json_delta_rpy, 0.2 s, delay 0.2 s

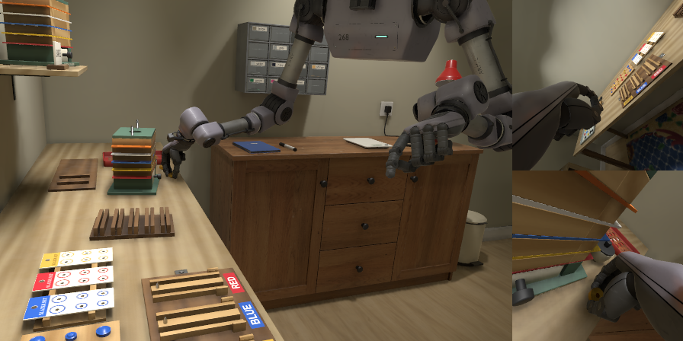R 392 -499 15, 0 0 -100, 1 -100 0, 20, tips 15 28 124, 22 62 125, 5 65 125, -11 40 61, -27 38 55. L 472 388 221, 43 30 -85, -90 25 -36, 0, tips 32 -78 94, 26 -110 121, 5 -40 64, -11 -38 59, -27 -36 54. Base. Camera 1123 659 396, -68 -69 -26, -72 69 5

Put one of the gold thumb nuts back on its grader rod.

{"right": {"position": {"x": -0.8, "y": 2.2, "z": 18.8}, "rotation": {"roll": 0.0, "pitch": 0.0, "yaw": 2.0}, "grip": 0.05, "ring": {"ring_x": 0.0, "ring_y": 1.0, "ring_z": -1.4}, "little": {"little_x": 0.0, "little_y": 1.0, "little_z": -1.8}}}
